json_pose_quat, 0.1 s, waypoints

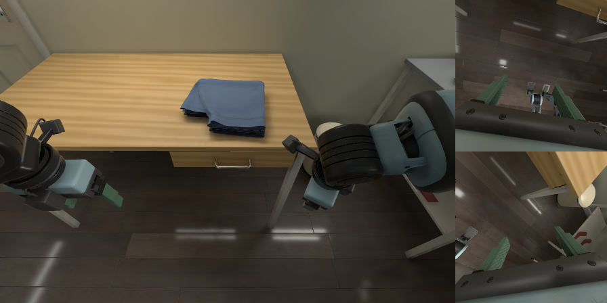R 454 -204 872, 33 -18 -93, 79 -48 38, 88. L 397 268 910, 13 -7 -99, -2 -100 7, 88. Base. Head 0 49. Camera 201 0 1283, 66 0 -75, 0 -100 0
{"right": {"position": [0.454, -0.204, 0.872], "rotation": [0.163, 0.854, 0.483, 0.102], "gripper": 0.088}, "left": {"position": [0.397, 0.268, 0.910], "rotation": [0.033, 0.997, -0.005, 0.064], "gripper": 0.088}, "base": [0.000, 0.000, 0.000], "head": [0.001, 0.850]}

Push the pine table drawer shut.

{"right": {"position": [0.429, -0.233, 0.892], "rotation": [0.153, 0.876, 0.450, 0.080]}, "left": {"position": [0.396, 0.268, 0.911], "rotation": [0.033, 0.997, -0.005, 0.065]}, "head": [0.003, 0.845]}
